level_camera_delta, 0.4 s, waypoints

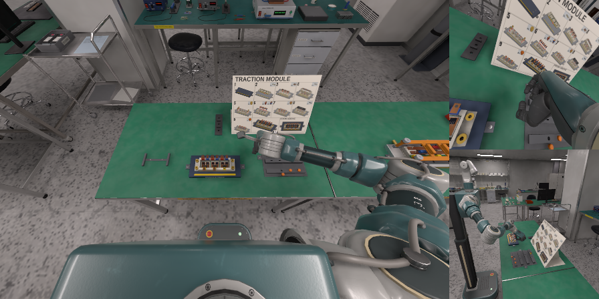R 139 600 355, -13 99 2, 30 2 95, 9, tips 18 30 107, 17 64 108, 6 43 74, -10 40 66, -22 39 60. Base. Head 0 60. Camera 689, 0 87 50, 100 0 0

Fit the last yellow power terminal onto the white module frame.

R547501522500552499501t500501500i500500500m500501499r500500500l500500500 B500500500
